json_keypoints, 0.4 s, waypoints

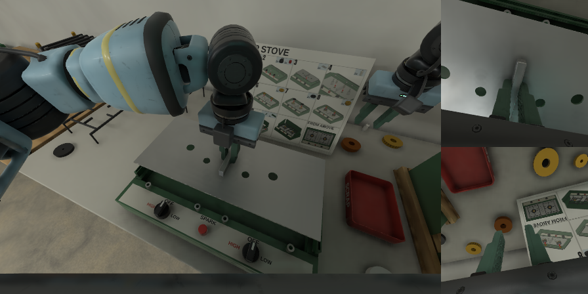R 518 -378 1040, 21 -10 -97, 40 92 -1, 32. L 424 -21 1016, 0 -1 -100, -41 -91 1, 12. Base. Head 0 49. Camera 186 -1 1321, 65 0 -76, 0 -100 0
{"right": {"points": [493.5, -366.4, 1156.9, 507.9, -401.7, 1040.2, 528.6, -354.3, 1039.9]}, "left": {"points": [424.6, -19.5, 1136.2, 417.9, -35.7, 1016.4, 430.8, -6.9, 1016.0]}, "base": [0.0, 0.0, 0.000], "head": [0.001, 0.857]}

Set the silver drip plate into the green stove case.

{"right": {"points": [559.1, -454.1, 1158.0, 578.5, -492.9, 1043.2, 599.3, -445.6, 1042.3]}, "left": {"points": [423.8, -20.7, 1127.9, 419.3, -32.2, 1008.1, 427.5, -13.5, 1007.7]}, "base": [0.1, 0.1, 0.000], "head": [0.003, 0.856]}
